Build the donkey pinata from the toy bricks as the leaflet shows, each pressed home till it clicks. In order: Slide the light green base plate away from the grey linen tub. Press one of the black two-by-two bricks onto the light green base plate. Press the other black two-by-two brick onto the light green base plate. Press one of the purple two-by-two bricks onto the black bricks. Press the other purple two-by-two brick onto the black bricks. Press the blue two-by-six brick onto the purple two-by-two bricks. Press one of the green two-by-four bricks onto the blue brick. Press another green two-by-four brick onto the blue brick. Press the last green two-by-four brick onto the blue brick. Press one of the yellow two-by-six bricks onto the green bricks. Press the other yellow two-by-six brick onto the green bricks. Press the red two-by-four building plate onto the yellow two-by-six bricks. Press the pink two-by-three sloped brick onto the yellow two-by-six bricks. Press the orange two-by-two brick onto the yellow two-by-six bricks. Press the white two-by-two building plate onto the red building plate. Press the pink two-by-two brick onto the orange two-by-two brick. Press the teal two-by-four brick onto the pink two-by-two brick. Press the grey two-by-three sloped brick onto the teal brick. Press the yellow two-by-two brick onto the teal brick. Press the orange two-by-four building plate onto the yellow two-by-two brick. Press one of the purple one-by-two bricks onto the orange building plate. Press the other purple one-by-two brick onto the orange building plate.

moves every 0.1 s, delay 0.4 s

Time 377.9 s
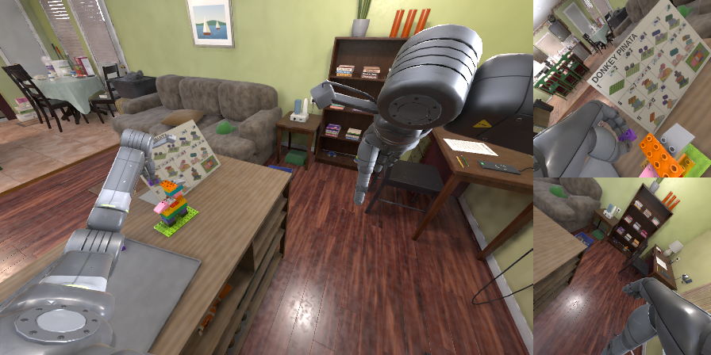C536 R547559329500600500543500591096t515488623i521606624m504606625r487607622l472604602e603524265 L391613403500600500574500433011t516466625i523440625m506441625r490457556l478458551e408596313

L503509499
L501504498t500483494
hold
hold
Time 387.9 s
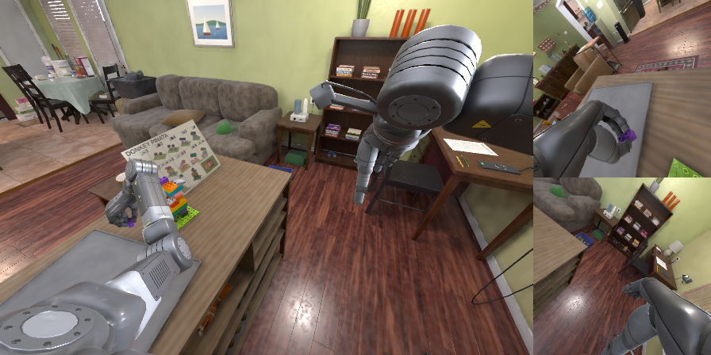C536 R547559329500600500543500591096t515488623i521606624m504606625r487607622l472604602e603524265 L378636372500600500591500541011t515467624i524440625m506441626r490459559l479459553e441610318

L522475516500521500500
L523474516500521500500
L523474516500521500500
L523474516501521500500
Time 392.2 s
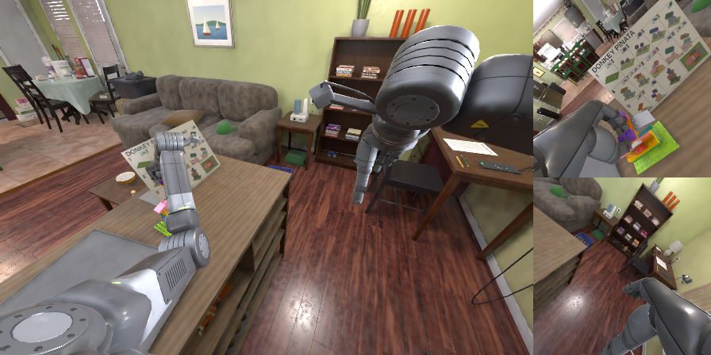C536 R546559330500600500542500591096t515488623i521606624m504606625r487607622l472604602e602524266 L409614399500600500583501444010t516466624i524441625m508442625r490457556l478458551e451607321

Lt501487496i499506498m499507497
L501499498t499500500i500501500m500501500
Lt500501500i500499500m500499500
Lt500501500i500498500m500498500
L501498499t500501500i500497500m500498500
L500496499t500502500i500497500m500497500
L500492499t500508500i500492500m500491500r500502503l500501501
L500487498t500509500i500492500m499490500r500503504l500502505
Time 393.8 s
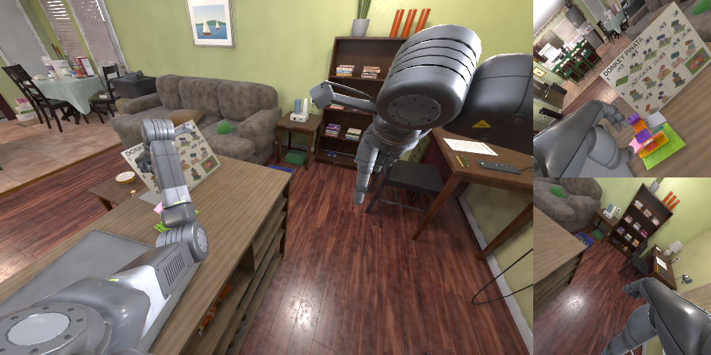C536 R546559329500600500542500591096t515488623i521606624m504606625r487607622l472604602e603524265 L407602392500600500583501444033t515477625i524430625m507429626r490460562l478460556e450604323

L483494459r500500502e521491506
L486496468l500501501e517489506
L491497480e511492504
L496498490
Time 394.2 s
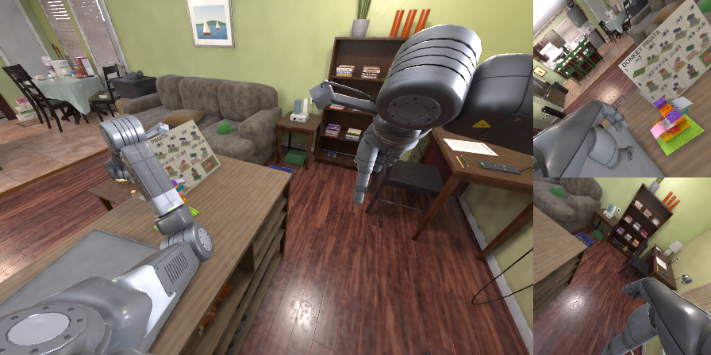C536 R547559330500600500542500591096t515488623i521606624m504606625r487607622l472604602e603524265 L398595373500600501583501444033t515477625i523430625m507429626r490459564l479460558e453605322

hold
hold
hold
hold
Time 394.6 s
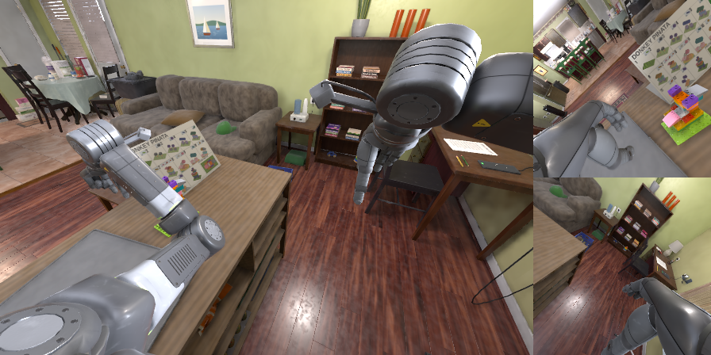C536 R546559330500600500543500591096t515488623i521606624m504606625r487607622l472604602e603524265 L393594362500600501583500444033t515477625i523430625m507429626r490460566l479461559e459602325

hold
hold
hold
hold
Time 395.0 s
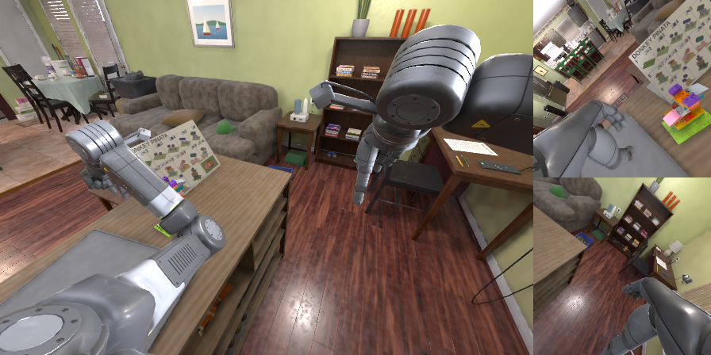C536 R546559330500600500542500591096t515488623i521606624m504606625r487607622l472604602e603524265 L393594362500600500583500444033t515477625i523430625m507429626r490460566l478461560e460602325

hold
hold
hold
hold
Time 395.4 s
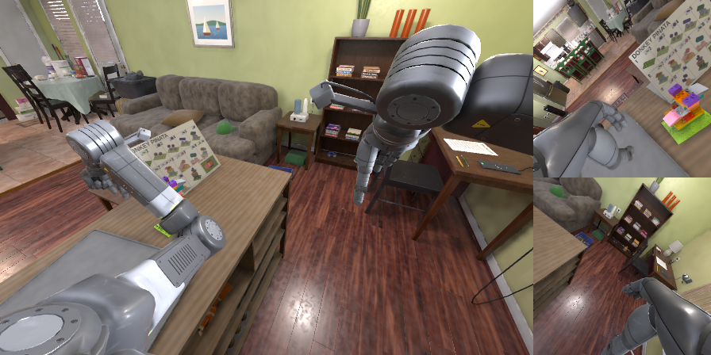C536 R546559330500600500542500591096t515488623i521606624m504606625r487607622l472604602e603524265 L393594362500600500583500444033t515477625i523430625m507429626r490460566l478461560e460602325

hold
hold
hold
hold
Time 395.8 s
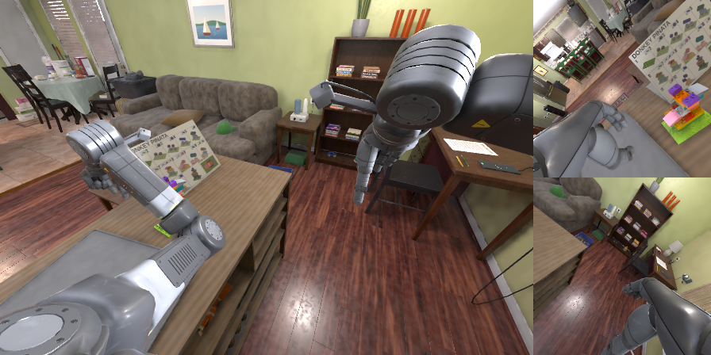C536 R546559330500600500542500591096t515488623i521606624m504606625r487607622l472604602e603524265 L393595362500600500583500444033t515477625i523430625m507429626r490460566l478461560e460602325

done
